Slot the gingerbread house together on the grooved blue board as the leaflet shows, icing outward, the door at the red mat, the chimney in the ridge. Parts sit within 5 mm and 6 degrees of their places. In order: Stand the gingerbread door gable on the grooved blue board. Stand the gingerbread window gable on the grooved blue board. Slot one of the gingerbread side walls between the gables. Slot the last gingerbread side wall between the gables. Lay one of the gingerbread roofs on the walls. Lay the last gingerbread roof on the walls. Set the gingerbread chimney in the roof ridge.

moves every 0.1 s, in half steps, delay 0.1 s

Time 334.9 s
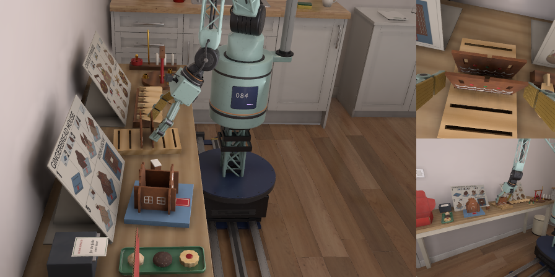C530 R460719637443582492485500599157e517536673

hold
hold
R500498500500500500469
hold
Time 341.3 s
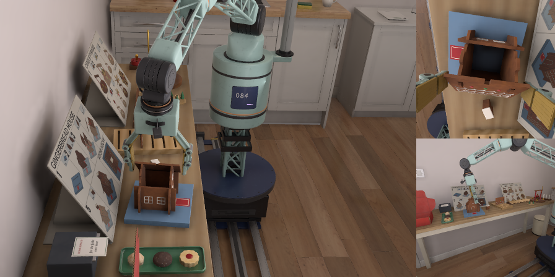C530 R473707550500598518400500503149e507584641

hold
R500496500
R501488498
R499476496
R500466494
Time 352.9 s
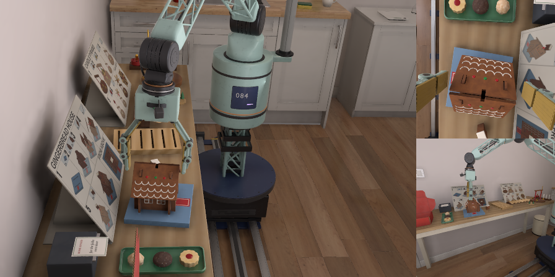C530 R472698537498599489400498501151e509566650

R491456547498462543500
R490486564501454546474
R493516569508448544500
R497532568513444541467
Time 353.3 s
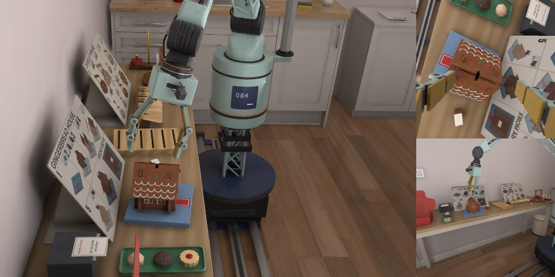C530 R470687547474595482409470473121e520548661

R501542563516442538500
R505542562521440535472
R512542560526440532500
R516540561530440534488
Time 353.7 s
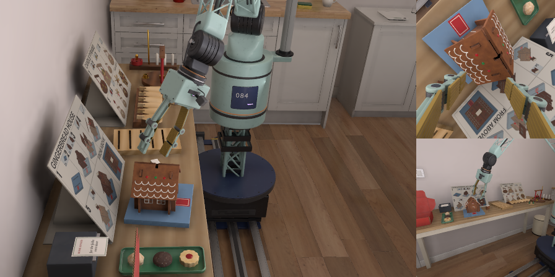C530 R470695561458587475441453434079e526541666

R517538563534442535500
R521538564536444535500
R523536565536446535500
R524534567537448538500
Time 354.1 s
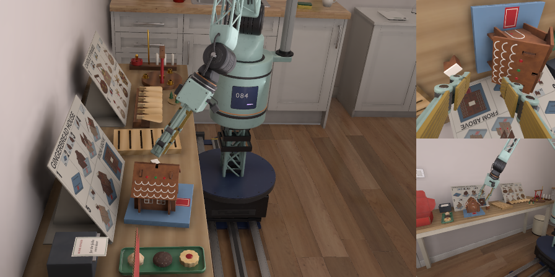C530 R474703574448581472490462408067e531539666

R524536567536452535500
R524540563532456532500
R511542547526468524500
R499536525516482515500
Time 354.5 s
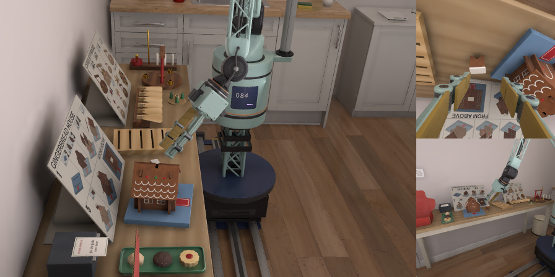C530 R480710588439573469534489407067e538541663

R489526509510492509500
R491514502
R496506499502500501500
hold
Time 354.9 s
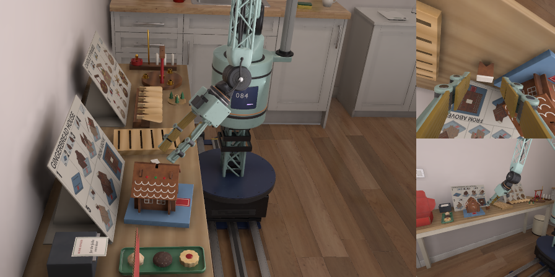C530 R479716591436570469544500410067e538546659

hold
hold
R494506498
R487516496
R477526491
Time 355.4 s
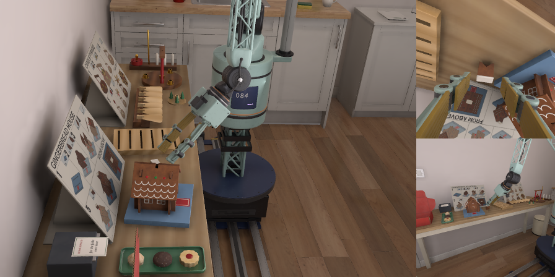C530 R478717591436571469544500410067e537547659

R472532488
R473530486
R477528487
R482520491
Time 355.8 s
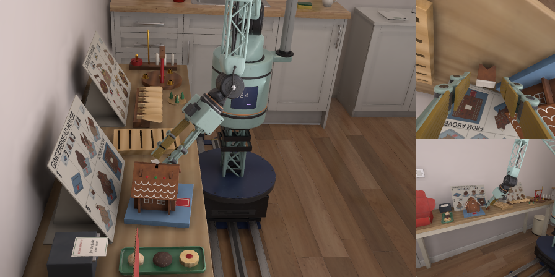C530 R473723589436571470543500410067e533552655

R487512494
hold
hold
hold
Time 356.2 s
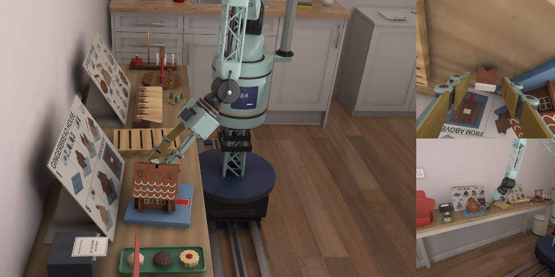C530 R470726587436571469543500410067e531555653

R500500500500500500464
hold
hold
hold
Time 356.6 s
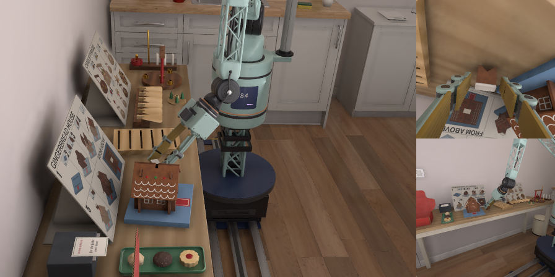C530 R470726587436571469544500410057e531555653

hold
hold
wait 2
R500494500
R500486500
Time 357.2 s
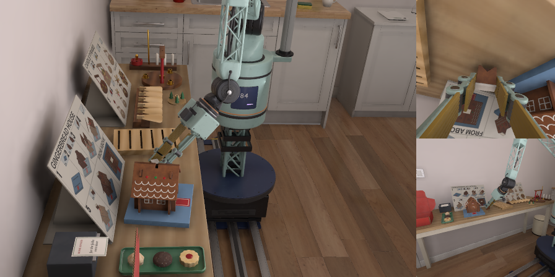C530 R470726587436571469544500410040e531555653

R501474498
R501460496498500501500
R501438490493500502500
R502422480491502502500
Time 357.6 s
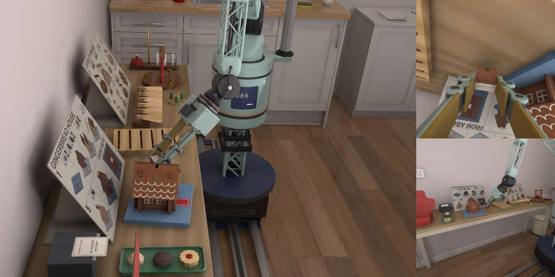C530 R470721587436570469544499410040e531551656

R504410464495510505500
R504404449498518506500
R506412441500526506500
R507428440500528506500
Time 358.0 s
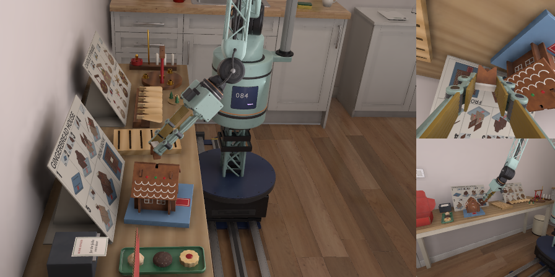C530 R471702580433568470538496408040e536542663

R508438436502530507500
R507442433505532505500
R508450429506534502500
R507458425505532497500
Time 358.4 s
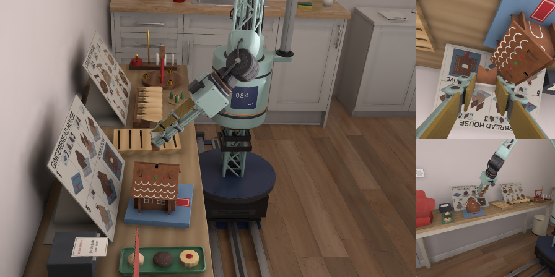C530 R472687566427567488516500401040e542546659

R510474422501524496500
R509490417497514497500
R506508429493504502500
R502524457
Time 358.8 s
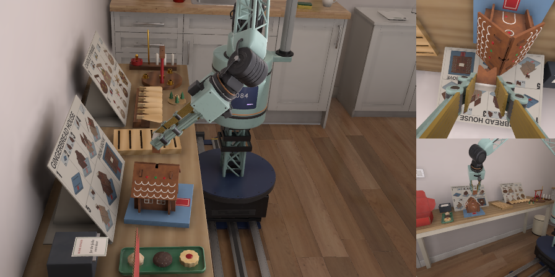C530 R475680549430572505496502400040e542561647

R502526480
R500520492
R498512499
R498506501501500498500
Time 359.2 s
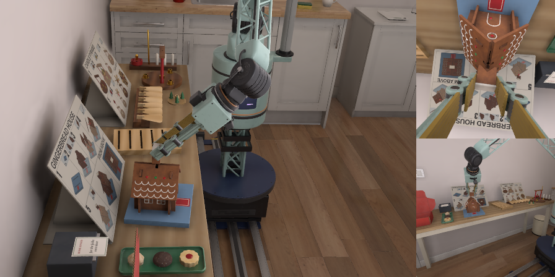C530 R475684543429570503496500400040e543567643

hold
hold
hold
R500502500
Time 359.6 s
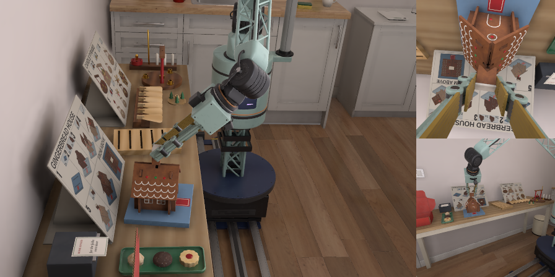C530 R475685543429571503496500400040e543567643

R500504500499498498500
R501506498
R500506500
R502510501
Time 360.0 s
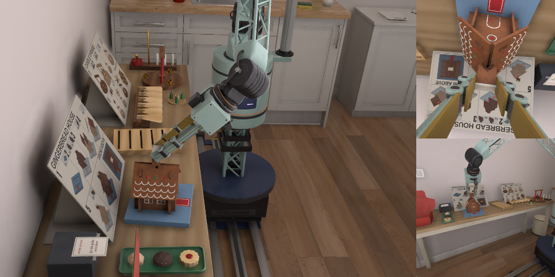C530 R475686543430572502497500400040e542567643

R500510500
R501510498
R500510500
R500510500
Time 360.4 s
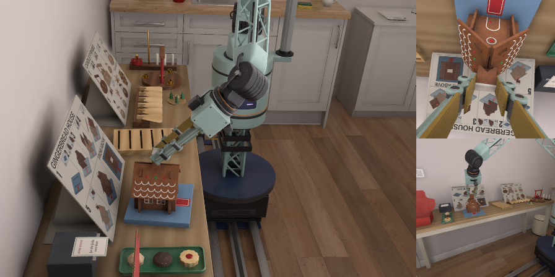C530 R475688543430572502497500400040e542568643

R500508500
R500504500
hold
hold
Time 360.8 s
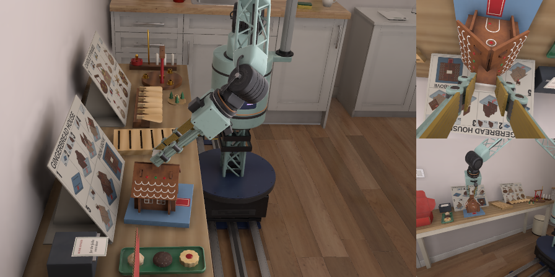C530 R475690543430571502497500400040e542568642

R500502500500500500516
hold
hold
hold
hold
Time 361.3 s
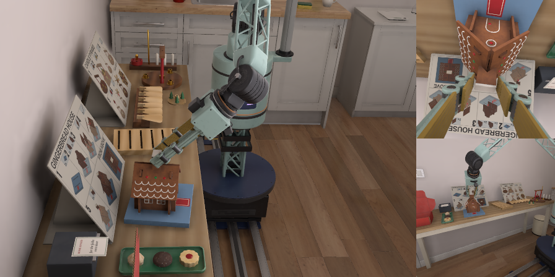C530 R475690543430571502497500400056e542569642

hold
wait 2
R504496501
R508490500
R519482499
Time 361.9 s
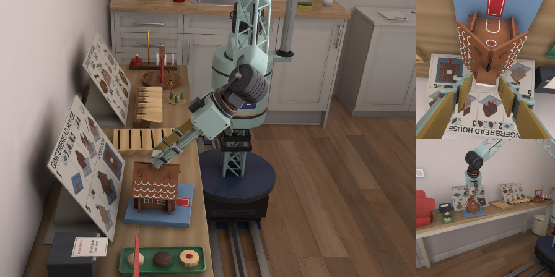C530 R476689543430571502497500400056e543568642

R525474499500500500504
R533462501
R536454504500500500538
R539446509
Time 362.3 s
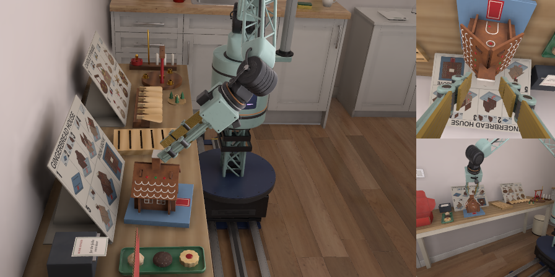C530 R482683543430571501497499400064e546565644

R537440517502500499540
R533434522502502499500
R531432523502504499500
R526444520
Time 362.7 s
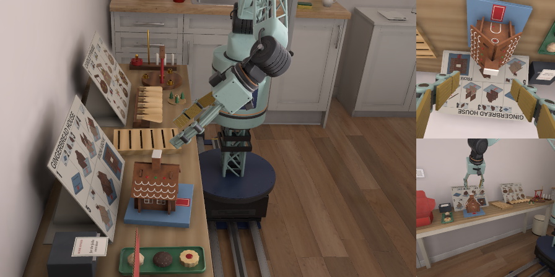C530 R489671546430572501498499400110e550556650

R519460514
R510478507
R505488504
hold
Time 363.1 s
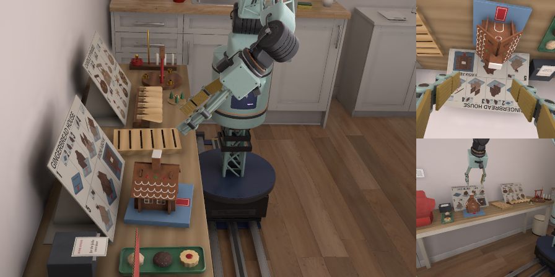C530 R493661549431572502497500400109e553550655

hold
R500500500499500502500
hold
R500500500500500500500
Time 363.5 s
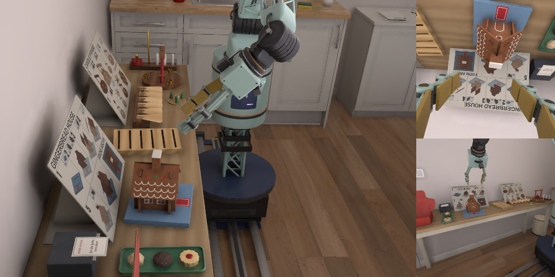C530 R493661550430571502497500400109e553550655

hold
hold
hold
hold
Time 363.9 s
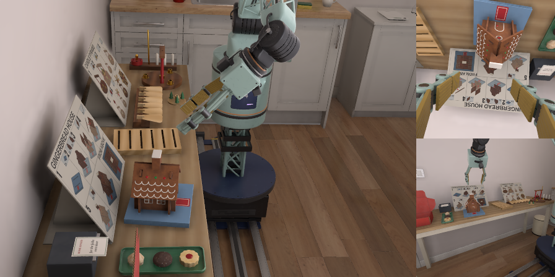C530 R493661550430572502497500400110e553550655

hold
hold
hold
hold
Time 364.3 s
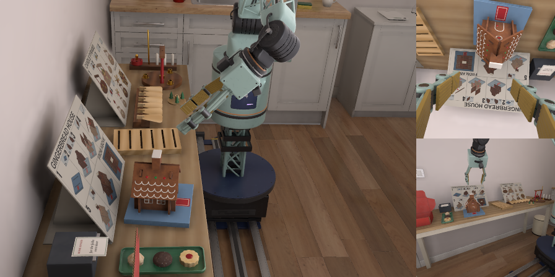C530 R493661550430572502497500400109e553550655

hold
hold
hold
hold
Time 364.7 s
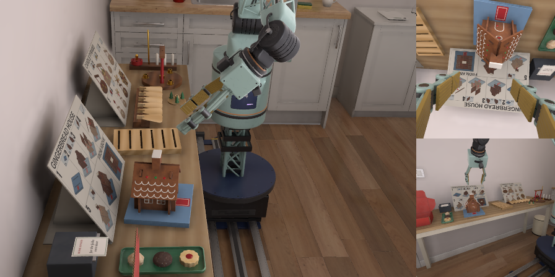C530 R493661550430572502497500400109e553550655

done
